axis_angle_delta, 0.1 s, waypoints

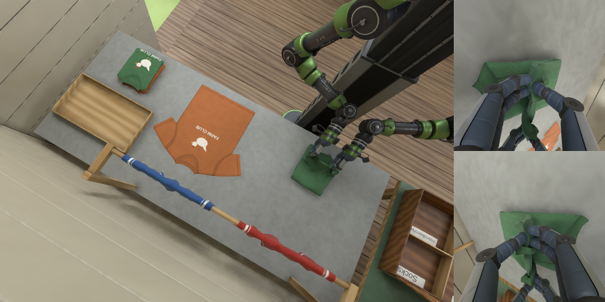R 319 -64 83, 52 -4 -85, -85 7 -53, 0, tips 0 -11 144, 12 5 146, -12 6 146. L 327 56 81, 52 -4 -85, 85 -7 52, 0, tips 0 12 144, 12 -4 145, -12 -4 146. Base. Camera 778 -353 1157, -23 -7 -97, -48 87 5

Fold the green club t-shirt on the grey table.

right position: -0.1 0.0 -0.1; rotation: -0.35 0.93 0.06 0.1; thumb: 0.0 2.3 -1.3; index: 0.0 -1.8 -1.0; middle: 0.0 -1.9 -1.0
left position: -0.1 0.0 -0.1; rotation: 0.45 0.78 0.44 0.1; thumb: 0.0 -2.2 -1.2; index: 0.0 1.7 -0.9; middle: 0.0 1.8 -1.0
base: -0.1 0.0 0.0
